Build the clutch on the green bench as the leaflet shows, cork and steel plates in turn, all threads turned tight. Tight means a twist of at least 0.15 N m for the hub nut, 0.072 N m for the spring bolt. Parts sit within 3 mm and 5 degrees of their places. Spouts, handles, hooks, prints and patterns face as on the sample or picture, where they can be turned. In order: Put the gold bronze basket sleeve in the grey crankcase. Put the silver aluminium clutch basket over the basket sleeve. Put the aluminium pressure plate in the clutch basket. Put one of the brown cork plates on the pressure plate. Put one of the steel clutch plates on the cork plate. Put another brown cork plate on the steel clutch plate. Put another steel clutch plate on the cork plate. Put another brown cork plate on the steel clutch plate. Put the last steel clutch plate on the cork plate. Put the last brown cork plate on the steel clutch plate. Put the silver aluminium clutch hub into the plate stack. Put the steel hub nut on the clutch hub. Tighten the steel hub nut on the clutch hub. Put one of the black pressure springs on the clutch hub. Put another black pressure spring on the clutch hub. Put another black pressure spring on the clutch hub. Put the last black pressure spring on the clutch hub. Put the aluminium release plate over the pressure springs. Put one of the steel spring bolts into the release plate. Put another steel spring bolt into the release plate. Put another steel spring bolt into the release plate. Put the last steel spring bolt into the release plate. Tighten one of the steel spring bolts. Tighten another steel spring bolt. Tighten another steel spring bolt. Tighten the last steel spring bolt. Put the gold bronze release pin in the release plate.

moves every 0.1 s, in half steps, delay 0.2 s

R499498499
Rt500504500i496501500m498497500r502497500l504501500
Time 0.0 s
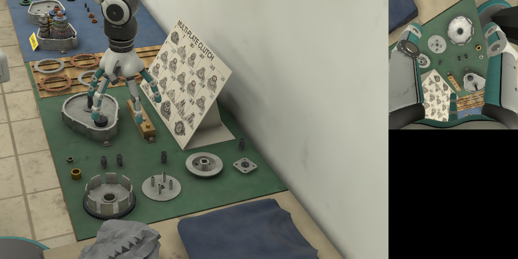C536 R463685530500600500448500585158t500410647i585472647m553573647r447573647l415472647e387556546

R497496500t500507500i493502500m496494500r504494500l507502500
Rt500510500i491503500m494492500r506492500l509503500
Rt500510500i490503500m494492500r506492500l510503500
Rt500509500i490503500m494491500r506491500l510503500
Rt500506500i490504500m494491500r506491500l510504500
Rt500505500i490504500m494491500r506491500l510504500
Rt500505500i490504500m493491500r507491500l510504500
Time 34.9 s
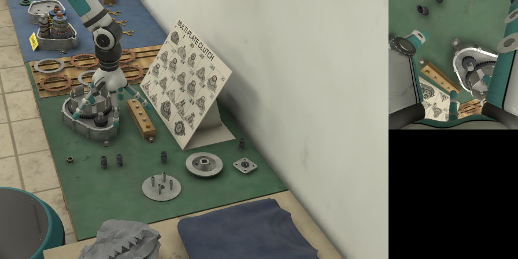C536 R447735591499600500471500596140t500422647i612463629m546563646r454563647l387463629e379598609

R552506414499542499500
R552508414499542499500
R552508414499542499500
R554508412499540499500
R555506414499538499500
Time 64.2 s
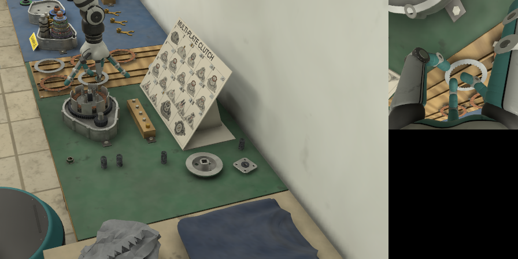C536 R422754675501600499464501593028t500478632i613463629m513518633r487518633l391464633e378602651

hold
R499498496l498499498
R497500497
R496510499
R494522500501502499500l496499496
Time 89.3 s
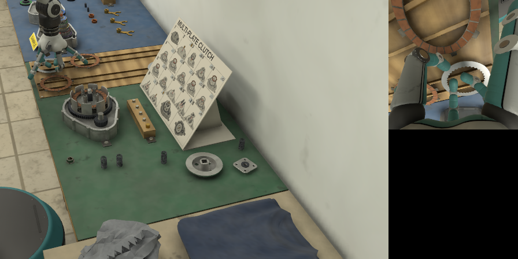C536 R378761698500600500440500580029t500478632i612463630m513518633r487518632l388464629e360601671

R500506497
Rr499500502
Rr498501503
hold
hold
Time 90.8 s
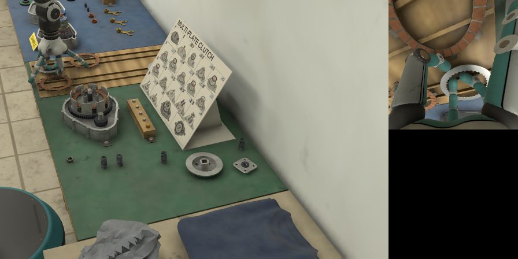C536 R378764698500600501440499580023t500480632i612463630m512516633r489516631l387464629e361604672

Rt500504500m497496500r501498502
Rt500504500m497496499r501498502
Rt500500499m500499499r499502502
Rt500502498i499501501m499498498r499501501l502501502
Rt500503497i496502504m499497497r500501500l506502505
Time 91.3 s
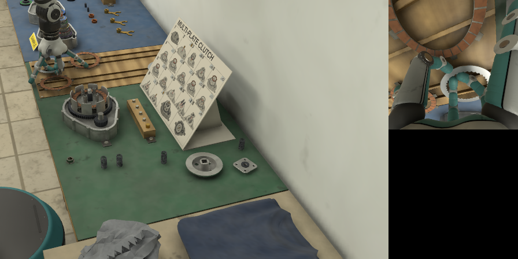C536 R378764697500600501440499580013t500485633i612463630m508512633r492511631l387464629e361604673

Ri494502506
Ri494502505m499497498r500500501l506502505
Rt500502499i495502504l506502505
Ri495502504m499498499r500499500l506502505
Ri495502503l506502505
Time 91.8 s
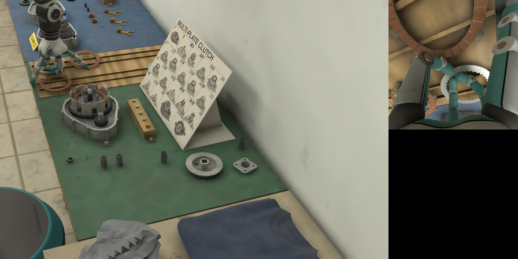C536 R379764697500600501440499580011t500486631i606465635m507511632r492512630l391465632e361604673

R497498497
R499490496i497501502l506502505
R499484493i495501503l506502505
R501480487499502501500i494502503r501498498l506502504
R507478479500506500500i496501502m500498500l506502504
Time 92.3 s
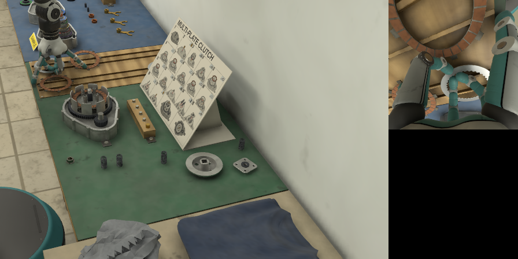C536 R378763697500600501440500580011t500487631i600468639m507511632r492512631l394466635e361603672

R516476467500508500500t500501500i497501502r501497497
R524470451500514500500l505501503
R533460434500520500500
R541454422500526500500
R548452421500532500500
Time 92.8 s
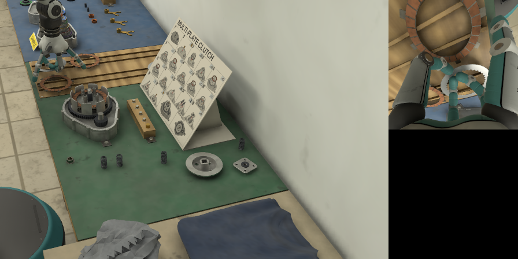C536 R382758690500600500446500584011t500487631i595469643m507511633r492512632l402468641e361598665

R552456419500534500500l502501501
R554458418499536499500
R551460415499536499500
R547462411499536499500
R542466407499538499500
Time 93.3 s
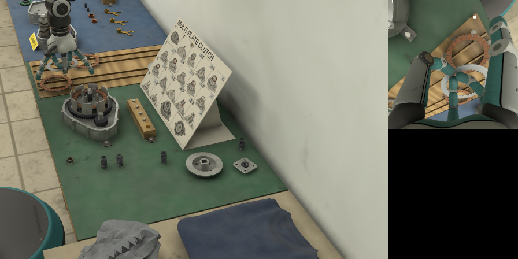C536 R395746670500600501472499596011t500487631i594470643m507511633r492512632l406469643e361590646

R537466404499538499500
R531466404499538499500t500500501
R528468404500536500500
R530474402499534501500
R535482400497534500500
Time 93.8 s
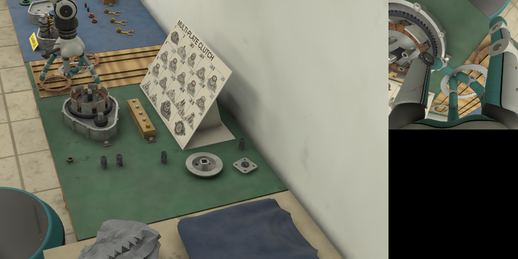C536 R406737645501600501506499600011t500487631i594470643m507511633r492512632l406470643e357585631

R537494407499530499500
R535504417499524499500
R531510432499518499500
R523510449499514499500
R514504469
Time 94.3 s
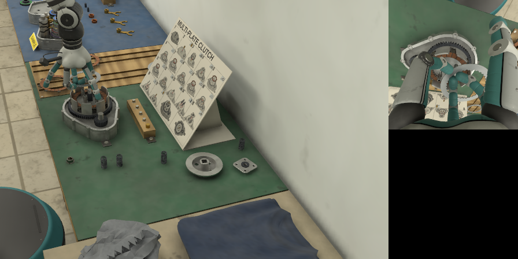C536 R414733623501600501532499595011t500486632i594470643m507511633r492512631l406470643e359586622

R506500486
hold
hold
hold
R499510501499502501500
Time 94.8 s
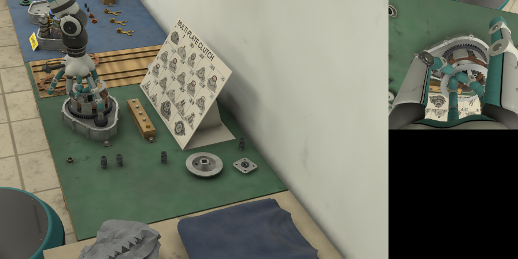C536 R419735613501600500540500592011t500486632i594470643m507511633r492512631l406470643e362587619

R500520503500502503500
R500524503
R500520500
R499516499
R499516499
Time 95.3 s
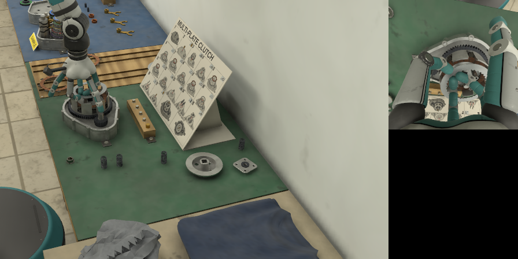C536 R419738614500600500541500591011t500486632i594470643m507511633r492512631l406470643e366589619

R497516500
R499514499
R500508500
hold
hold
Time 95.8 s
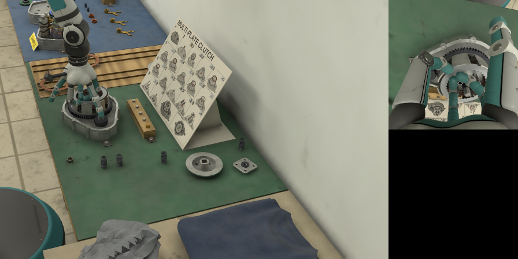C536 R419743614500600500540500591011t500486632i594470643m507511633r492512631l406470643e370591619

hold
Rm500499500r501499499
Rm499500500r500501500
Rt500499500m500501500
Rm501501500r499501500
Rt500498500
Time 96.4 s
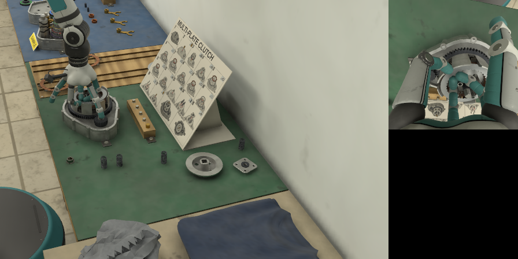C536 R419744614500600500540500591011t500486632i594470643m507511633r492512631l406470643e371591619

Rt500498500m501502500r499501499
Rt500498500m501502500
Rm501502500
hold
hold
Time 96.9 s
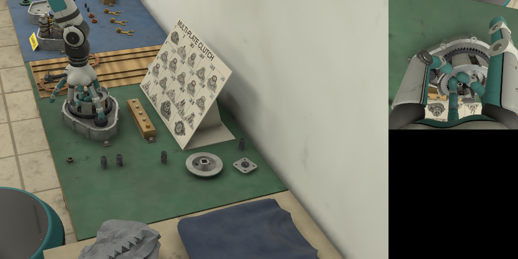C536 R419744614500600500540500591016t500484632i594470643m508512633r490513631l406470643e371591619

R499484499
R497470503
R496464518500496500500
R494468540500492500500i504499497m501501500r500500501l496499497
R491472568500486500500i511496492l489496493
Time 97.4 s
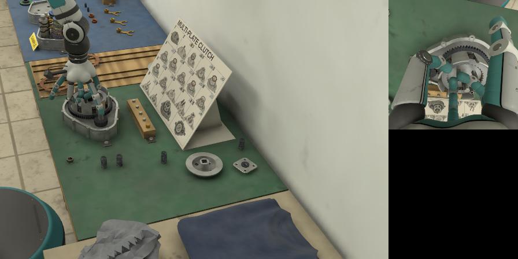C536 R419740615500600500540500592017t500483632i594470643m509513633r490513631l406470643e368590619

R490478589500482500500i513496491l486495490
R489488602501478501500t500500501i512496491r500500501l487496490
R490498603501476501500i508497494l491497493
R490508603501474499500i507498495l494498495
R489514602501472499500
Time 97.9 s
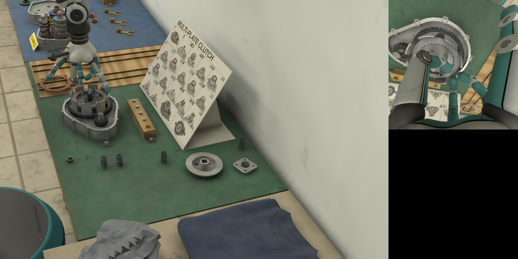C536 R417734636500600499525501597018t500483632i607465634m510514633r490514632l392465633e361587627

R489518602503472500500i502499498l499500499
R489522602501472501500l498499498
R489522602501470501500i502499498
R489524602503470500500i503499497l497499497
R489528599503472500500l499500499
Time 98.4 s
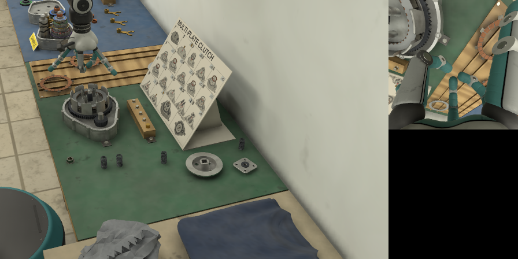C536 R414739664500600499500501600018t500483633i610464632m510514633r490514632l389464631e364590640

R490532598503474500500
R490536595503474500500l499500499
R490538592503476500500l498499498
R491534585500480500500
R493530575500484500500
